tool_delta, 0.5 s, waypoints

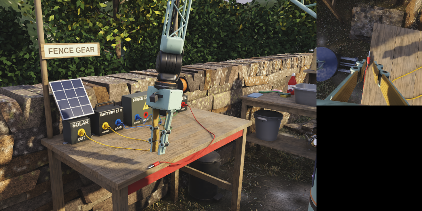R 2 439 1039, -11 99 -11, -74 -1 67, 28. Base. Camera 514, 0 25 97, 100 -1 0

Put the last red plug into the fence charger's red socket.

R508496508501501500500 B500500500
